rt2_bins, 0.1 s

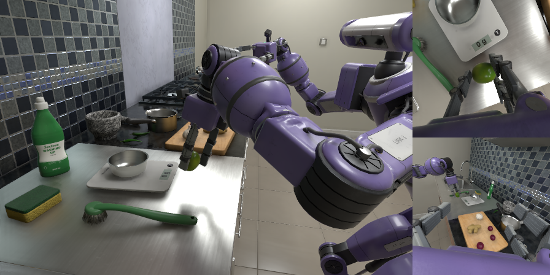R 536 -302 297, 52 83 -17, 84 -54 -3, 128. L 620 227 93, 30 -4 -95, -21 -98 -3, 49. Camera 453 816 382, 20 -91 -36, -98 -22 1

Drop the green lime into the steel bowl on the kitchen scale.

0 128 128 128 128 128 128 0 144 127 130 124 127 133 161
